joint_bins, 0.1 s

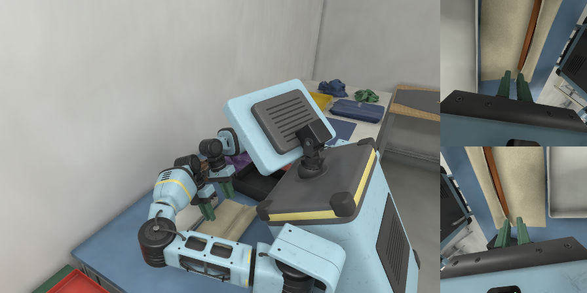R joints 122 22 -86 93 116 -101 -16, 433 -68 76, -42 1 -91, 91 0 -42, 14. L joints 121 23 -85 94 115 -103 -15, 430 74 76, -43 1 -91, -91 0 43, 14. Torso joints 357. Base. Camera -28 707 821, 47 -72 -50, -84 -54 -1

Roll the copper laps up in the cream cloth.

129 129 128 133 126 130 132 126 128 130 129 134 126 131 131 126 128 128 128 128
